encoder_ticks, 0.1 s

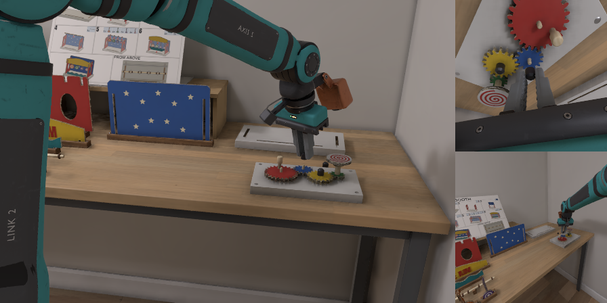R joints 25 5 107 0 51 0, 685 -295 855, 28 -13 -95, 42 91 0, 14. Camera -252 -441 1210, 88 31 -36, 34 -94 2
2337,2100,3263,2052,2625,2043,14

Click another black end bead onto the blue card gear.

2338,2105,3269,2053,2616,2042,0
